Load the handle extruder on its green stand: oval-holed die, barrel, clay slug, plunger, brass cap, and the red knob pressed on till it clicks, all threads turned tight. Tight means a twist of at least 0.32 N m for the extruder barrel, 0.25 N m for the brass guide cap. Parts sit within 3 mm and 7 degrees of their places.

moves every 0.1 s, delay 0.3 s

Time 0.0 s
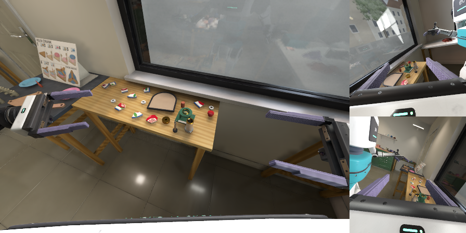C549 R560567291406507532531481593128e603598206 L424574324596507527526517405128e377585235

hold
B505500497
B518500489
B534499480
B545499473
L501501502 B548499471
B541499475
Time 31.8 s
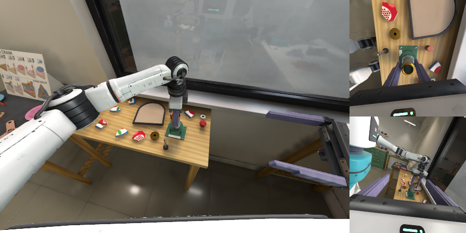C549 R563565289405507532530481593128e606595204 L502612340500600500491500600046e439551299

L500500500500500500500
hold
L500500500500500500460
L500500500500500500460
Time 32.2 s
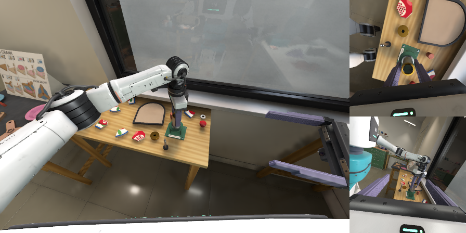C549 R562565289405507532530481593128e606595204 L502612340500600500475500597046e440551298

L500500500500500500460
hold
L500500499500500500490
L500500499500500500490
L500500499500506500490
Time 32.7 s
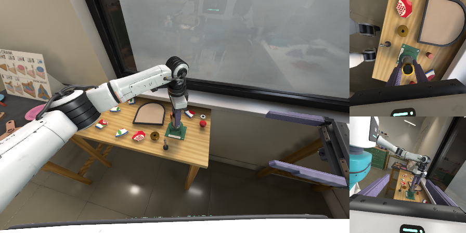C549 R562565289405507532530481593128e606595204 L502613340500600500475500597036e440551298

L500500499500520500500
L500500499500534500500
L500500499500544500500
L500500499500549500500
L500500499500551500500
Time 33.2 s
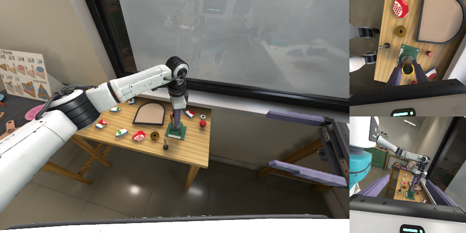C549 R563565289405507532530481593128e606595204 L502613340500600500495500600036e440550299

L500500499500552500500
L500500499500552500500
L500500499500552500500
L500500499500552500500
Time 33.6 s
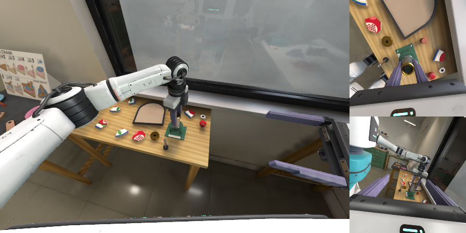C549 R563565289405507532530481593128e606595204 L502613340500600500562500578036e439548299

L500500499500552500500
L500500499500552500500
L500500499500552500500
L500500499500552500500
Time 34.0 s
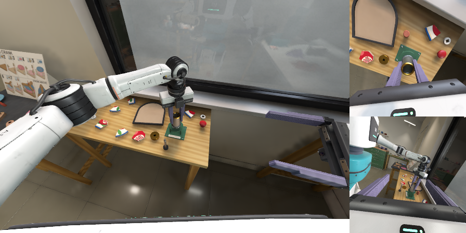C549 R562565289405507532530481593128e606595204 L502613340500600500599500512036e439546299

L499500499500551500500
L499500499500551500500
L499500499500552500500
L499500499500552500500
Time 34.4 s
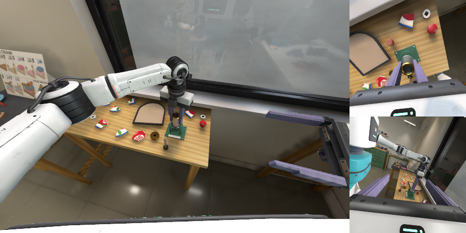C549 R563565289405507532530481593128e606595204 L502613340500600499579500439036e439545299

L499500499500552500500
L499500499500552500500
L499500499500551499500
L499500499500551499500
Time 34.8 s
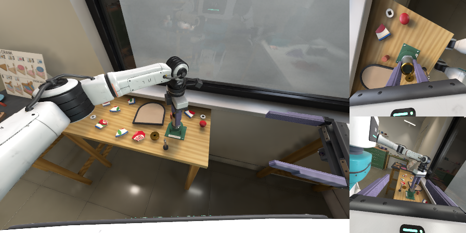C549 R563565289405507532530481593128e606595204 L502613340500600500514500401036e439544300

L499500499500552499500
L500500499500552499500
L500500499500551499500
L500500499500551499500
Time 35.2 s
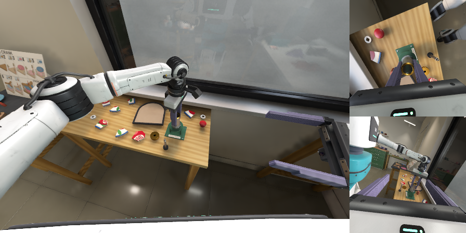C549 R562565289405507532530481593128e606595204 L502613340500600500441499419036e439542300

L500500499500552499500
L500500499500552499500
L500500499500550499500
L500500499500545500500
